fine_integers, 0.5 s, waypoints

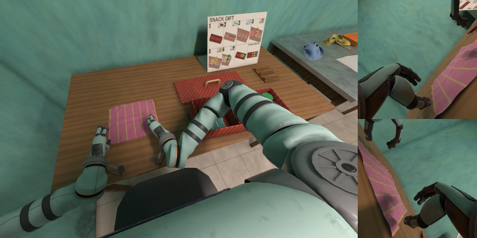R 409 -11 58, 70 0 -72, 66 39 64, 40, tips 13 13 105, 18 66 105, 3 65 106. L 407 192 57, 71 0 -71, -70 11 -70, 40, tips 12 -12 105, 18 -65 105, 3 -65 105. Base. Head -17 52. Camera 133 -21 543, 48 -18 -86, -29 -96 4
40879,-1114,5817,13564,20334,5435,4011,1261,1280,10462,1801,6570,10504,310,6533,10578,40725,19220,5710,-16522,18330,-6821,4047,1229,-1239,10468,1767,-6549,10540,304,-6544,10549,0,0,0,-2998,9017

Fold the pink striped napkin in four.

39487,-1427,7545,15331,20928,4745,4055,1271,1257,10443,1797,6582,10500,314,6553,10574,39243,19569,7483,-17591,19481,-5661,4043,1240,-1250,10446,1773,-6559,10598,309,-6563,10563,8,0,0,-2994,9017
